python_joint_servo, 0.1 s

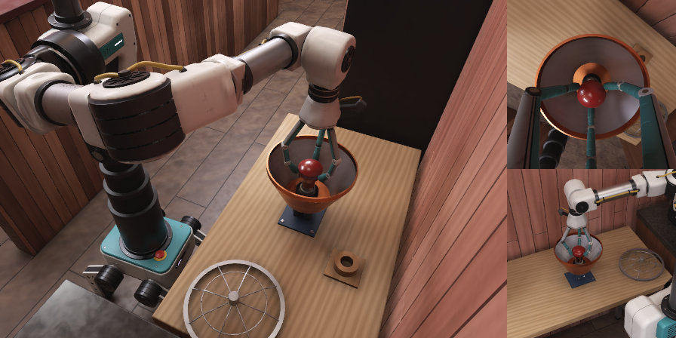R joints 115 22 -102 101 108 -82 169, 575 2 173, 0 0 -100, -6 -100 0, 54, tips 0 -33 199, 29 17 199, -30 17 199. Torso joints 295. Camera 665 -624 793, -25 66 -71, 94 35 0
arm.servo_j([2.007, 0.382, -1.787, 1.767, 1.880, -1.435, 2.956])
arm.gripper.move(0.054)
arm.move_thumb(0.000, -0.033, 0.199)
arm.move_index(0.029, 0.017, 0.199)
arm.move_middle(-0.030, 0.017, 0.199)
torso.move(0.295)

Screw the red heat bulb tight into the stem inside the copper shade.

arm.servo_j([1.978, 0.387, -1.747, 1.768, 1.858, -1.468, 2.495])
arm.gripper.move(0.057)
arm.move_thumb(0.000, -0.035, 0.199)
arm.move_index(0.031, 0.018, 0.199)
arm.move_middle(-0.031, 0.018, 0.199)
torso.move(0.294)
